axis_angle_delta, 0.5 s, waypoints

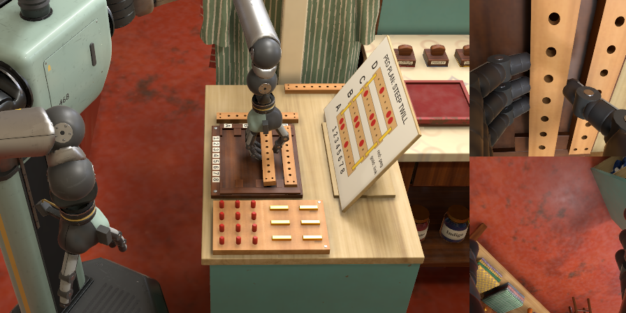R 421 -382 282, 0 0 -100, 0 100 0, 126, tips 0 -75 145, 23 74 147, 0 74 147, -23 74 147. L 468 329 29, 8 6 -99, 89 45 10, 26, tips 0 22 144, 23 -22 146, 0 -22 146, -23 -22 146. Base. Camera 1007 -999 1300, -32 67 -67, 90 44 1

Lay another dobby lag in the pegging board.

right position: 0.0 0.0 0.0; thumb: 0.0 0.0 0.0; index: 0.0 0.0 0.0; middle: 0.0 0.0 0.0; ring: 0.0 0.0 0.0
left position: 0.2 0.2 -0.4; rotation: -0.78 0.63 0.04 1.4; gripper: 1.2; thumb: 0.0 -2.4 -1.0; index: 0.0 1.4 -0.5; middle: 0.0 1.4 -0.4; ring: 0.0 1.5 -0.5
base: 0.0 0.0 0.0
